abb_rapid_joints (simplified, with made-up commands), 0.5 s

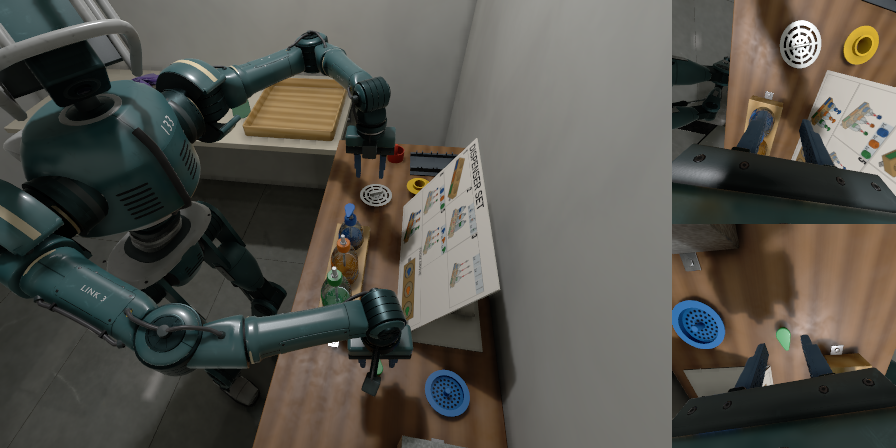R joints 78 5 -85 43 -101 84 104, 600 -64 923, 0 0 -100, -91 -41 0, 46. L joints 94 66 -89 108 -87 94 -31, 429 321 1053, 0 0 -100, 95 30 0, 46. Torso joints 455. Base. Camera 661 -300 1624, -31 57 -76, 90 43 -5
T_ROB_R: MoveAbsJ [78.0,4.7,-85.1,43.1,-101.0,83.8,104.2], v10, fine, tool0;
T_ROB_R: g_MoveTo 46.3;
T_ROB_L: MoveAbsJ [94.2,66.4,-89.4,108.1,-87.2,93.8,-30.9], v10, fine, tool0;
T_ROB_L: g_MoveTo 46.0;
Set_torso [454.9];
Set_base [0.0,0.0,0.0];

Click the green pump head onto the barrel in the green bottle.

T_ROB_R: MoveAbsJ [76.5,3.4,-85.6,40.4,-101.5,81.9,103.0], v40, fine, tool0;
T_ROB_L: MoveAbsJ [94.2,66.3,-89.4,108.1,-87.3,93.9,-30.8], v10, fine, tool0;
